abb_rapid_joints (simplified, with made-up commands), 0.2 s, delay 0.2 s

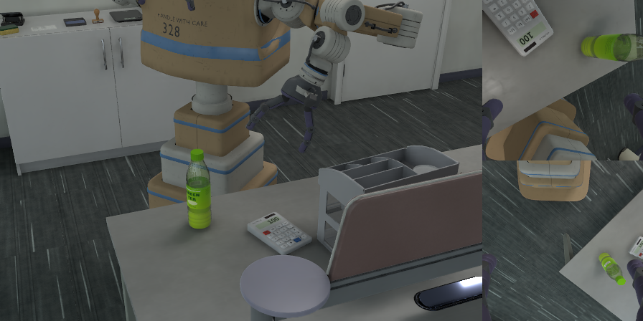R joints 161 -20 -138 58 62 91 -162, 279 54 458, 0 2 -100, 1 100 2, 126, tips 0 -74 146, 0 74 147. L joints 32 87 -10 122 -80 15 -108, 344 395 203, 29 -36 -88, 51 -73 46, 122, tips 0 70 146, 0 -69 147. Torso joints 362. Camera 1449 920 785, -77 -43 -47, -49 87 0
T_ROB_R: MoveAbsJ [160.6,-20.3,-137.9,57.9,62.0,91.3,-161.8], v10, fine, tool0;
T_ROB_R: g_MoveTo 126.1;
T_ROB_R: Set_thumb [0.0,-74.4,146.1];
T_ROB_R: Set_index [0.0,73.6,146.7];
T_ROB_L: MoveAbsJ [31.6,86.7,-9.6,121.9,-79.7,14.6,-107.6], v10, fine, tool0;
T_ROB_L: g_MoveTo 121.7;
T_ROB_L: Set_thumb [0.0,69.5,145.9];
T_ROB_L: Set_index [0.0,-68.8,146.7];
Set_torso [362.3];

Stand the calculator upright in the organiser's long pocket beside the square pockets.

T_ROB_R: MoveAbsJ [158.9,-18.4,-136.5,55.9,65.1,93.4,-157.5], v40, fine, tool0;
T_ROB_L: MoveAbsJ [50.9,72.2,-36.9,110.2,-83.9,-5.1,-99.9], v600, fine, tool0;
T_ROB_L: g_MoveTo 122.0;
T_ROB_L: Set_index [0.0,-69.1,146.5];
